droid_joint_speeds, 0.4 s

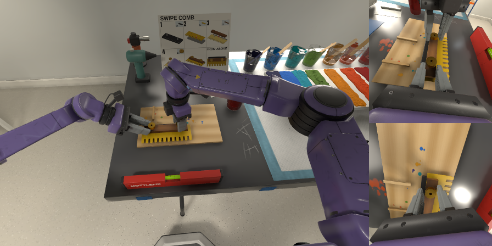R joints 92 19 86 84 59 105 103, 522 -23 50, 0 0 -100, -95 -32 0, 34. L joints 77 54 89 95 118 59 -89, 522 98 42, -1 -82 -58, -100 1 -1, 27. Torso joints 614. Base. Head -5 52. Camera 125 -6 563, 61 -5 -79, -9 -100 0

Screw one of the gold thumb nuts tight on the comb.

[0.13, -0.01, -0.16, 0.01, 0.20, -0.15, -2.16, 0.63, 0.00, 0.00, 0.00, 0.00, 0.00, 0.00, 0.00, 1.00, 0.001, 0.000, 0.000, 0.000, 0.00, 0.00]
